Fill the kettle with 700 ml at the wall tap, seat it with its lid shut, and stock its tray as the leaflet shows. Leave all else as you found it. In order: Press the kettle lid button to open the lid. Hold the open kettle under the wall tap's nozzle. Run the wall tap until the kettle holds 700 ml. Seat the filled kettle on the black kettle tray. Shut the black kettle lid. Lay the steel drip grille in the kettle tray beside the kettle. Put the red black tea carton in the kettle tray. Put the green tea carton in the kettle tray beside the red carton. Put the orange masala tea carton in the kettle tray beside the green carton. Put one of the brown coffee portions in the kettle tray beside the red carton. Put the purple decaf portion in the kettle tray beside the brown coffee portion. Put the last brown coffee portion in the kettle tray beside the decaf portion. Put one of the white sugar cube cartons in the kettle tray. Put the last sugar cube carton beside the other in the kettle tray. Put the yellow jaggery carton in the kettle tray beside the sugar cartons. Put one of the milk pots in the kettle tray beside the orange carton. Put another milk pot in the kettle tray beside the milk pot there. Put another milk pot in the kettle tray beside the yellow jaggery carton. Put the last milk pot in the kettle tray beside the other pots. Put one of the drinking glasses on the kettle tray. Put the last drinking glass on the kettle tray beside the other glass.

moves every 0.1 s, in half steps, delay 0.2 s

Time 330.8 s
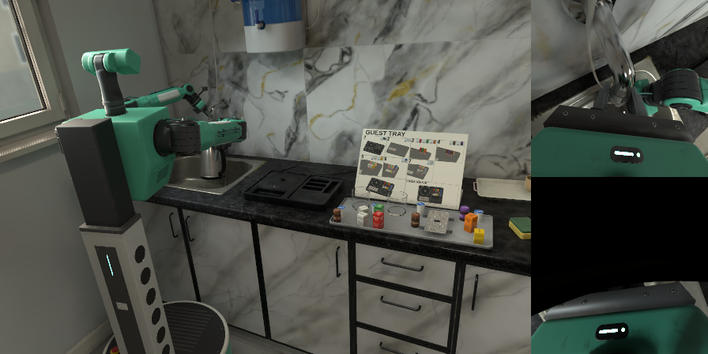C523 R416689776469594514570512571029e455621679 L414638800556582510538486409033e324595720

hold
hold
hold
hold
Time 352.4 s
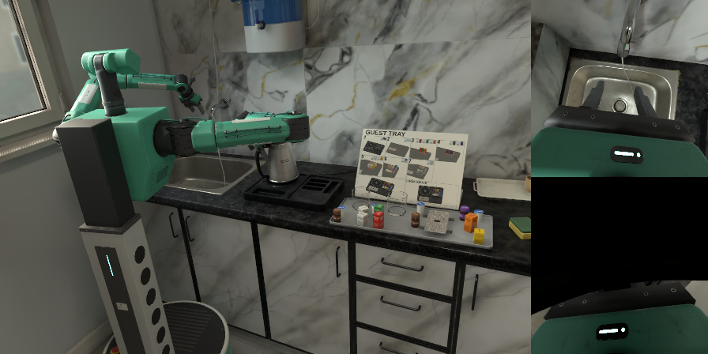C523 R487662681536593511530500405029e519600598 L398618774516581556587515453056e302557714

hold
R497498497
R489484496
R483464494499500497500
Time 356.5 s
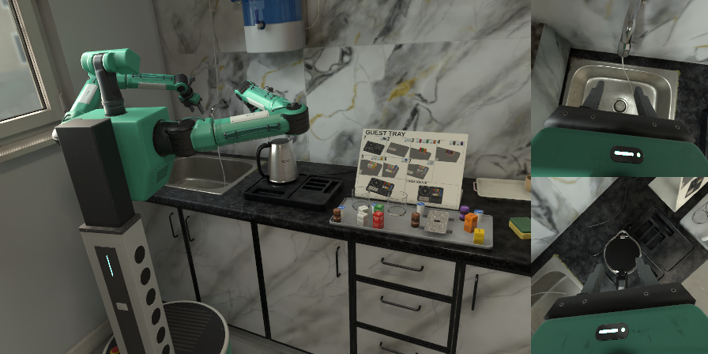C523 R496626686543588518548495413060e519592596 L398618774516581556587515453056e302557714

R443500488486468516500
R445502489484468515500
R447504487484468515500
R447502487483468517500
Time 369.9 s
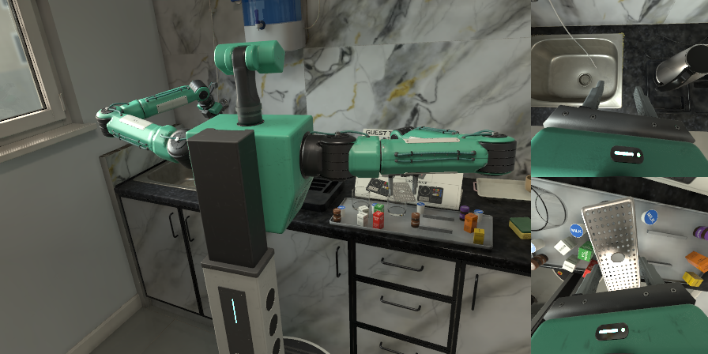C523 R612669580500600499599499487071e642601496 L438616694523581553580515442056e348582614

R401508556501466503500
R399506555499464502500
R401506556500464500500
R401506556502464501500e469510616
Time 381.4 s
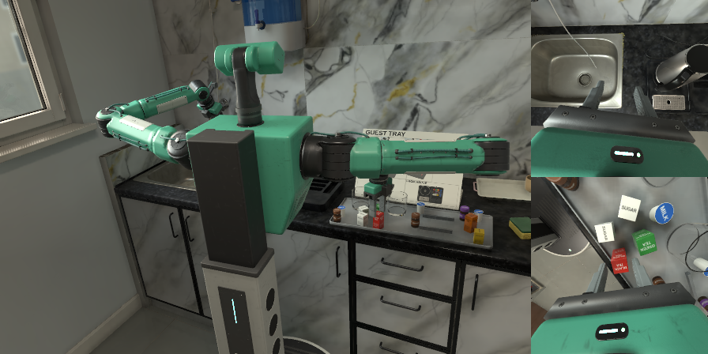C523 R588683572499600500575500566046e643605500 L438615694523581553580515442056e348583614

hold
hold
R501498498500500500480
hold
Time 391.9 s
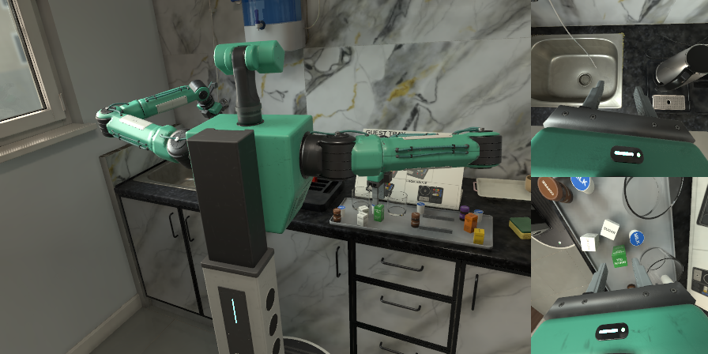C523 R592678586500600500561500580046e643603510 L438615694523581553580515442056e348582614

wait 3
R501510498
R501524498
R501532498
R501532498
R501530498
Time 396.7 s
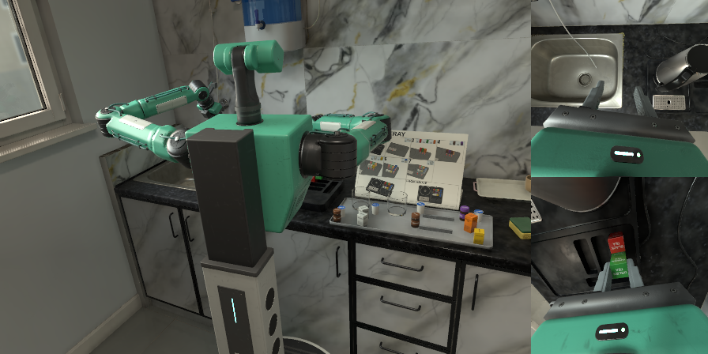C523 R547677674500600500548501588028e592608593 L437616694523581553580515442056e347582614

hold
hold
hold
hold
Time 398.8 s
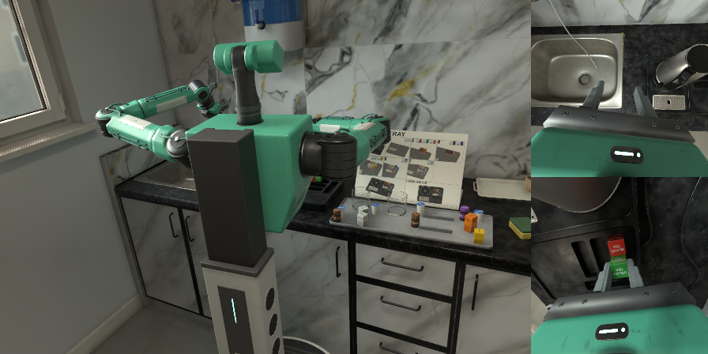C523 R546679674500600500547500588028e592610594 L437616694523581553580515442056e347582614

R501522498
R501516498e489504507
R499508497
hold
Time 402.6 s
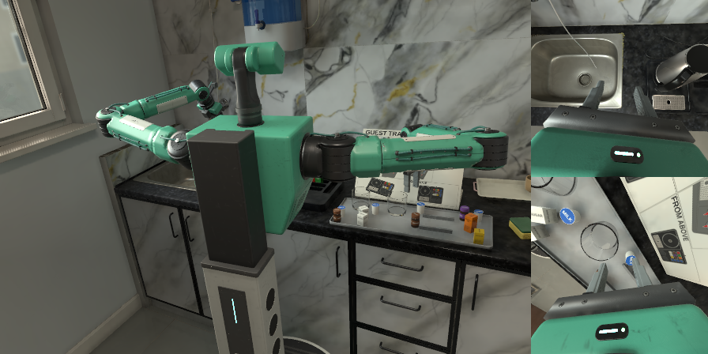C523 R628672592500600501579500561046e643601501 L438615694523581553580515442056e348583614

R578498419498512499500
R578500419500510500500
R578500419500512500500
R575502421500512500500
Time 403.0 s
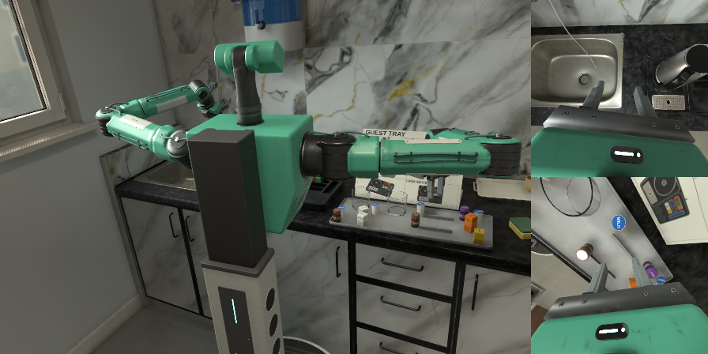C523 R644672576500600500584500554046e640600484 L438615694523581553580515442056e348582614

R575504421500512500500
R562512433501510498500
R538526460
R516526485
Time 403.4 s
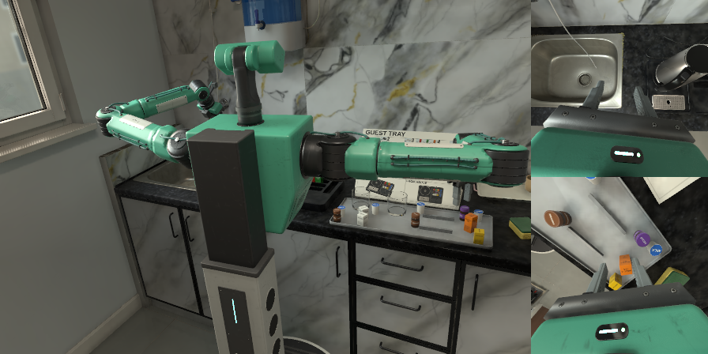C523 R658673561499600500588500548046e636599471 L438615694523581553580515442056e348582614

R504514495498500499500
R498502499
hold
hold
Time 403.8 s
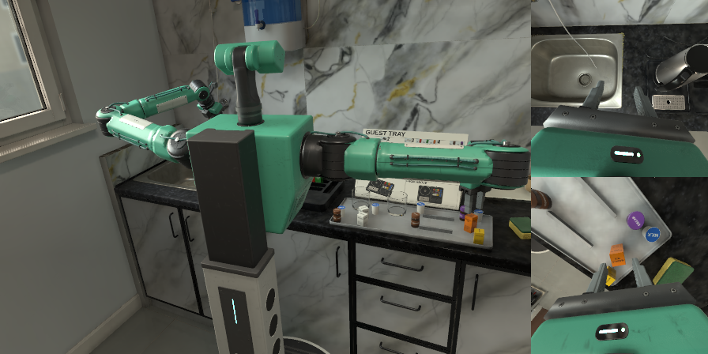C523 R666678554500600500590500545046e635599469 L438615694523581553580515442056e348582614

hold
hold
R497498501
R496498501
hold
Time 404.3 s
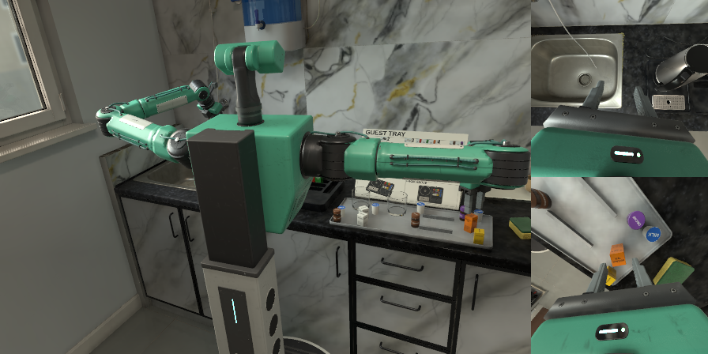C523 R665678554500600500590500545046e635599469 L438615694523581553580515442056e348582614

hold
hold
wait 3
R497510501
R496524501500498500500
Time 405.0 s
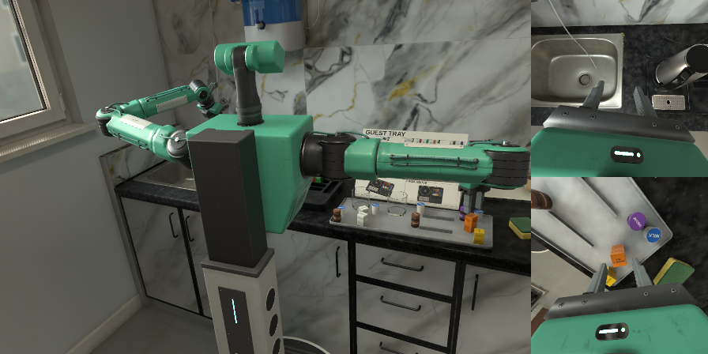C523 R665678554500600500590500545046e636599469 L438615694523581553580515442056e348582614

R496532501
R498532499
R498528499
R498522499
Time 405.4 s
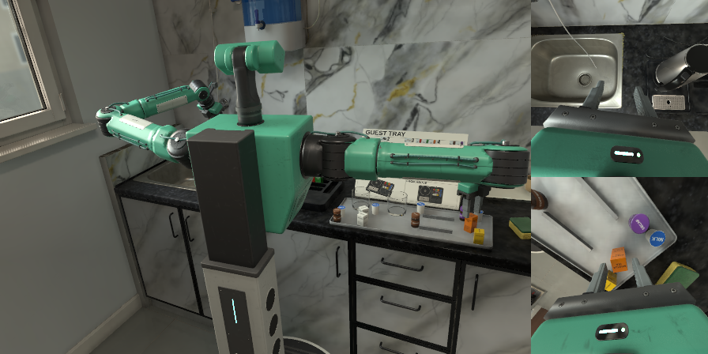C523 R664683554500600500589500545046e636599470 L438615694523581553580515442056e348582614

R499512497
hold
R498498499
R496498499502500501480
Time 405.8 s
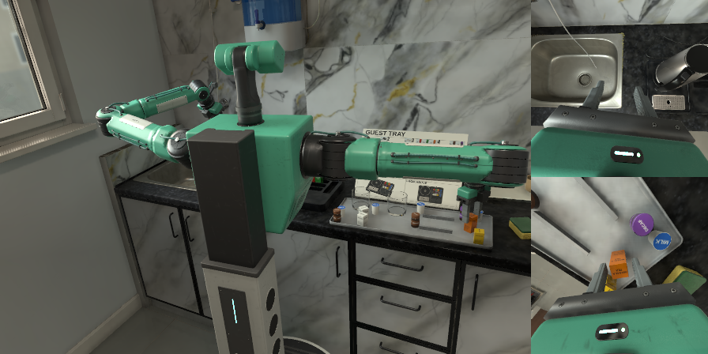C523 R665687554500600500589500545046e637600472 L438615694523581553580515442056e348582614

hold
hold
hold
hold
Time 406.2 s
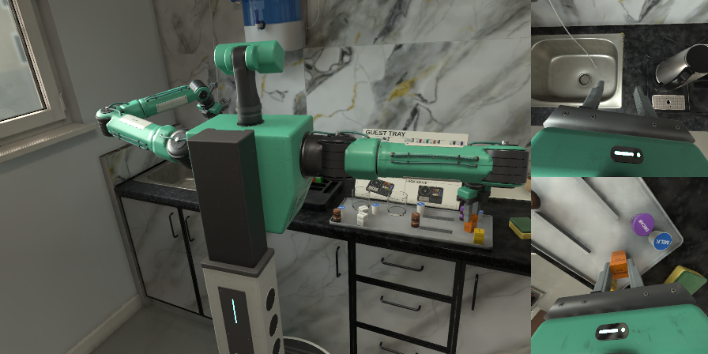C523 R664687554500600501589500545028e636600471 L438615694523581553580515442056e348582614

R500498500500500500497
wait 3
R499476497
R499450497
R498418499
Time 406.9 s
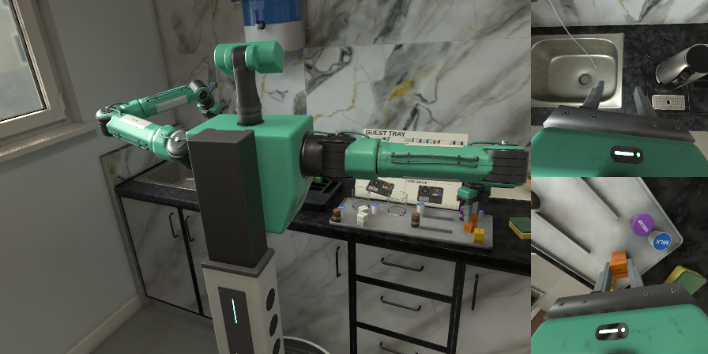C523 R664687554500600500589500545028e637600472 L438615694523581553580515442056e348582614

R496400501
R481396517500496500500
R462412535500494500500
R441446558500492500500
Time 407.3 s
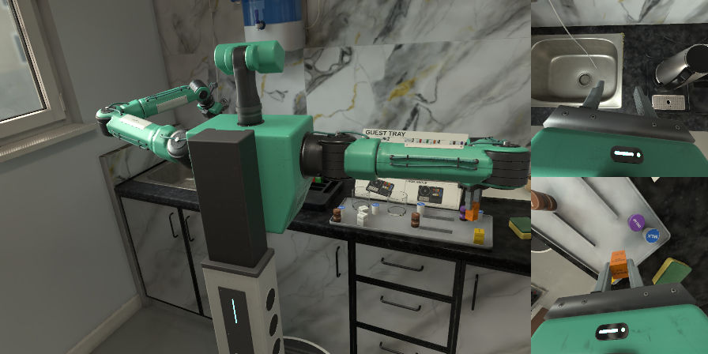C523 R664672555500600501589500545028e635598468 L438615694523581553580515442056e348582614

R429480574498490499500
R422500581498488499500
R420504582500488500500e522498576 Le502498501
R420504582502488501500
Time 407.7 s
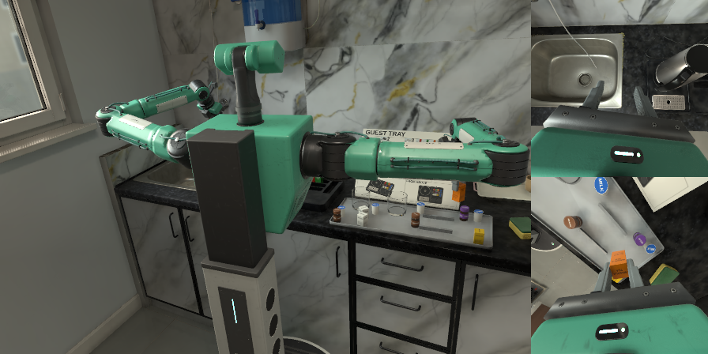C523 R654660566500600500586500550028e637599474 L438615694523581553580515442056e348582614

R422502581502488501500
R419506579499488502500
R420504580500488500500
R420504580500488500500
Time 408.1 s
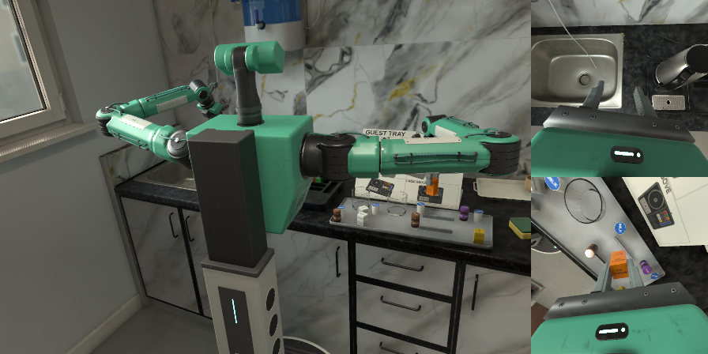C523 R637662583500600500582500558028e642598490 L438615694523581553580515442056e348582614

R420504580502488501500
R420504580502488501500e496502600
R420504580502486501500e489498607
R420504582500486500500
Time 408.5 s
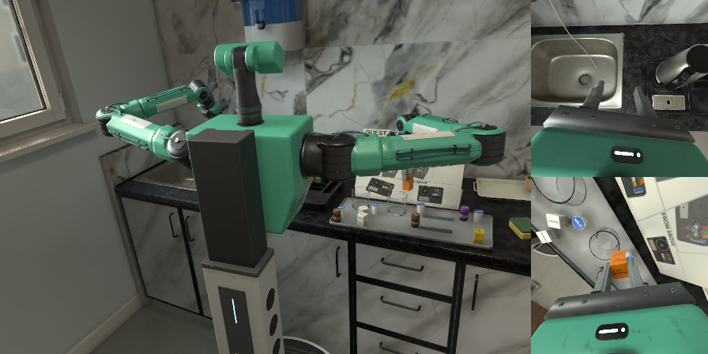C523 R621663600500600500576500565028e643600510 L438615694523581553580515442056e348582614

R420504582500488500500
R422504582502488501500
R423504579502488501500
R421504578500488500500e459504604
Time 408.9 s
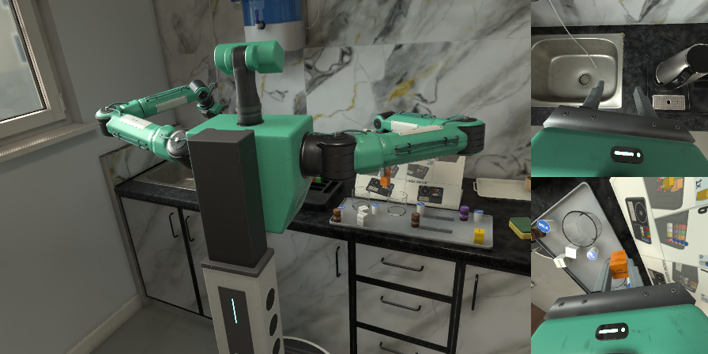C523 R604664618500600500570500572028e640600532 L438616694523581553580515442056e348582614

R423502579500488500500e453500602
R422504581502488501500e449504596
R420504580502488501500e444506592
R420504580502488501500
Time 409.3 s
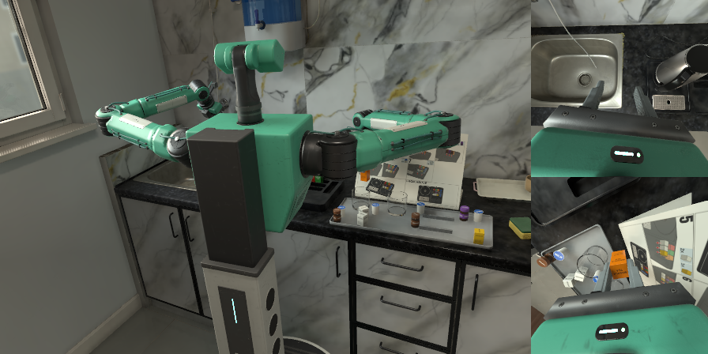C523 R588665635500600499563501577028e632601553 L438615694523581553580515442056e347581614

R421504578500488500500
R423504579500488500500
R423506579503488499500
R426516576503488499500e417508572
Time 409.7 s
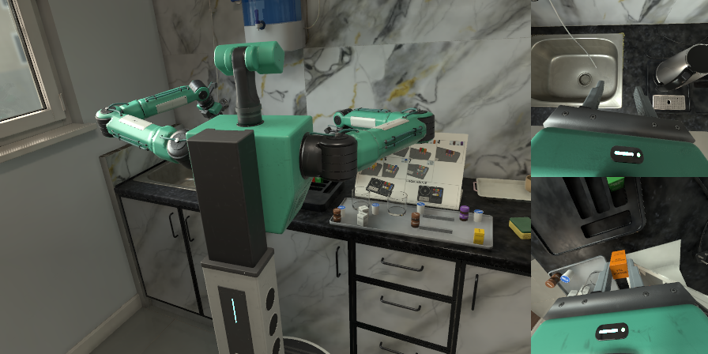C523 R571667652500600499556501583028e619602572 L437616694523581553580515442056e347582614

R433526567502490501500
R457540542502494501500
R485548514
R503530499
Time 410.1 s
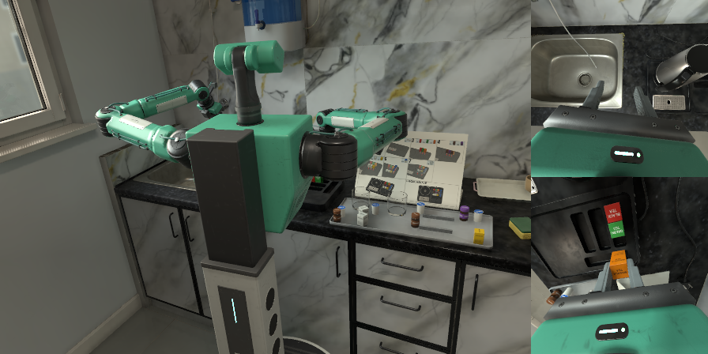C523 R556670668500600500549500587028e602604588 L437615695523581553580515442056e347582614

R506510496
hold
hold
hold
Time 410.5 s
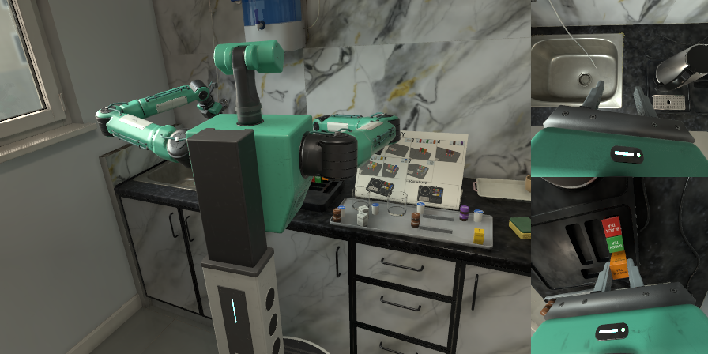C523 R554677670500600500548500588028e599608590 L438615694523581553580515442056e347582614

hold
R503498497
R504498495
hold
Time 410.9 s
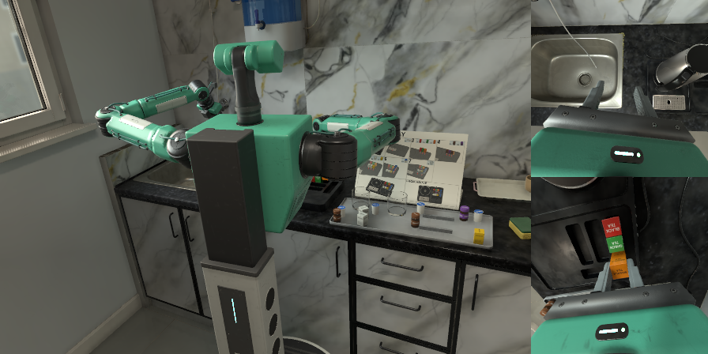C523 R554677671500600500548500588028e599608590 L437616694523581553580515442056e347582614

hold
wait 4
R498502499
R495508502
R491512501500498500500
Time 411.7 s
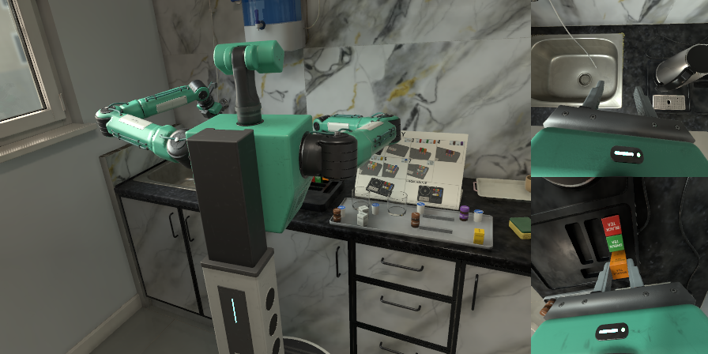C523 R554677670500600500548500587028e599608589 L437616694523581553580515442056e347582614

R491512501
R496516501
R499520497
R501524496
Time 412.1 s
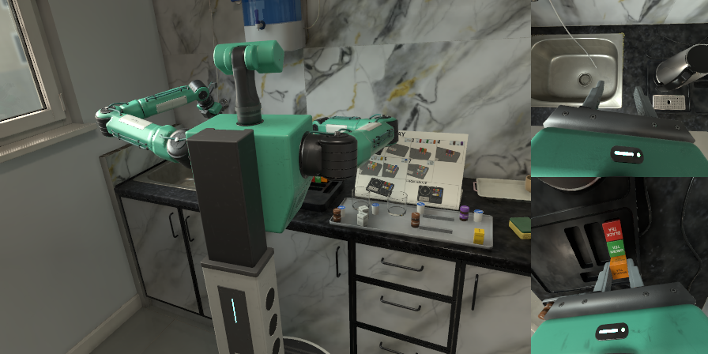C523 R552679671500600500548500588028e597610590 L437616694523581553580515442056e347582614

R503524497
R503520497
R501516496
R501510496
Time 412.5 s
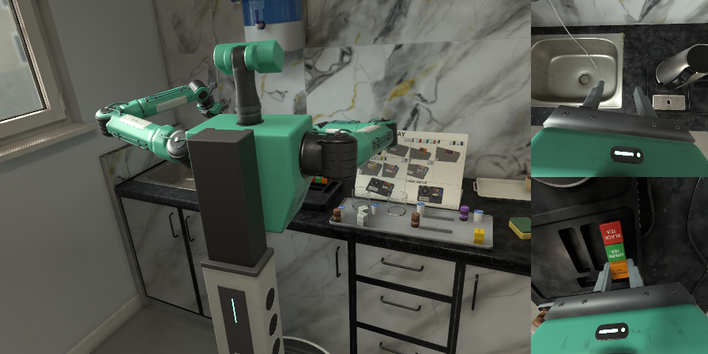C523 R552685671500600500548500588028e597613590 L437616694523581553580515442056e347582614

hold
hold
hold
hold
R501500498500500500505
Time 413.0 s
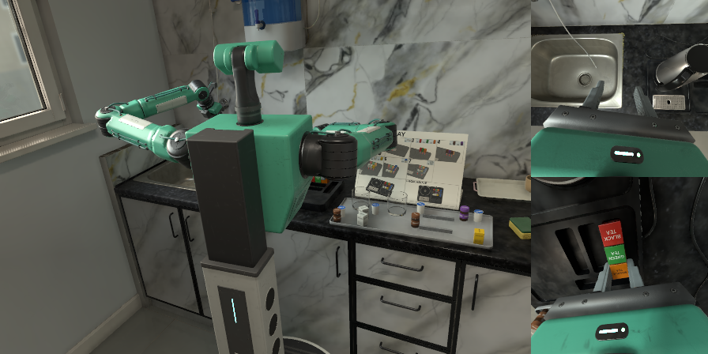C523 R552686671500600500548500588028e596614590 L437615694523581553580515442056e347582614

hold
hold
hold
R501484496
R501462496e501476504
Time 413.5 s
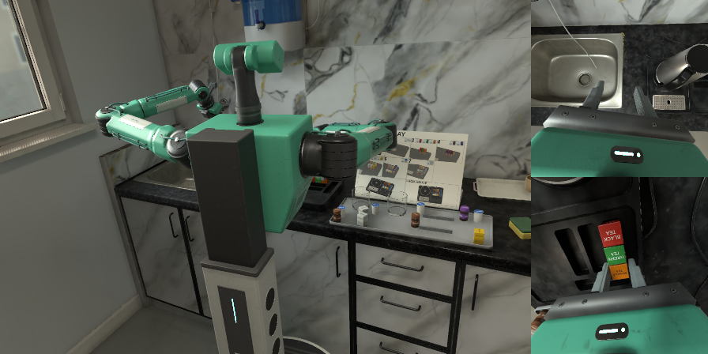C523 R552687671500600500548500588033e596614590 L437616695523581553580515442056e347582614

R502440484500498500500
R500428460500492500500
R502438430500484500500
R503466403500476500500
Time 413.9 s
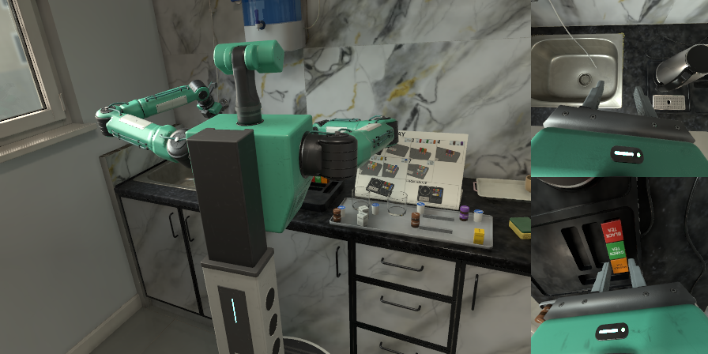C523 R552680670500600500547500588033e598610590 L437616695523581553580515442056e347582614

R502494386500472500513e564494446
R502504382500472500500e561496443
R500504381497472501500e557496442
R500504381497472501500e550500444
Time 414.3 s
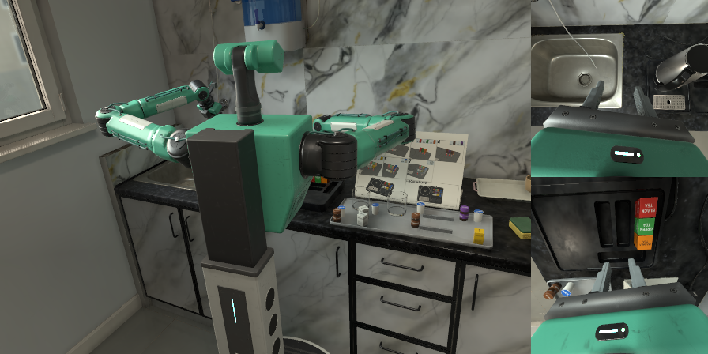C523 R552672655500600501536499593033e611606580 L437615694523581553580515442056e347582614

R501506379498470499500e549502441
R502506382500470500500e544498442
R502506382498472499500
R502504382498472499500
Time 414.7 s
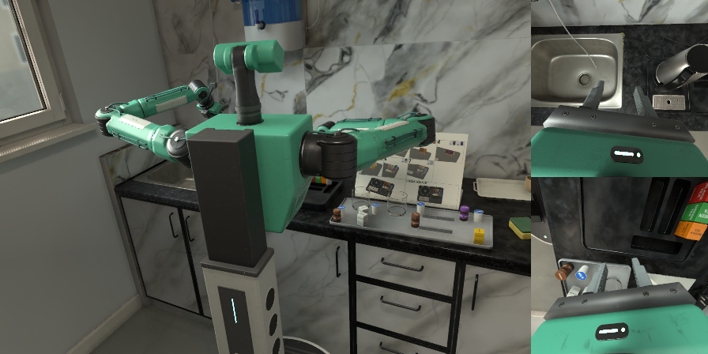C523 R553673628500600501513499599046e622605568 L437616694523581553580515442056e347582614

R501508379498470499500
R502510382499472502500
R502518401499476502500
R501530437498486499500
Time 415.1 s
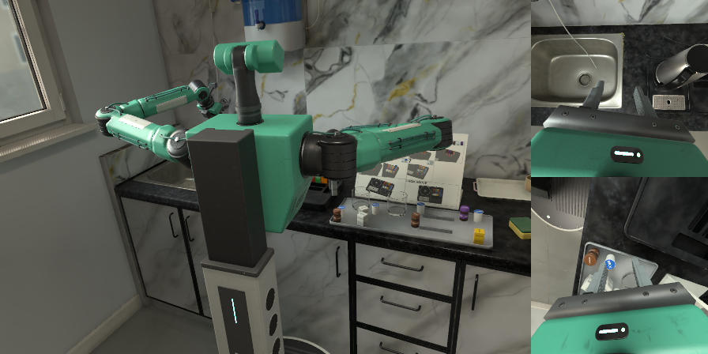C523 R553674604501600501493499600046e630605555 L437616694523581553580515442056e347582614

R500530470498492499500
R499516491
hold
hold
